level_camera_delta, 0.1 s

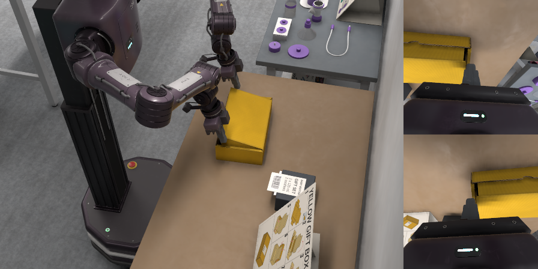R -3 1334 1173, 24 96 -10, 22 5 97, 0. L 56 1335 1438, 26 97 -1, 20 -4 98, 0. Base. Camera 1456, -4 74 67, 100 6 0

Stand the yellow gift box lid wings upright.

R497502501502500499500 L496501501499500499500 B500500500
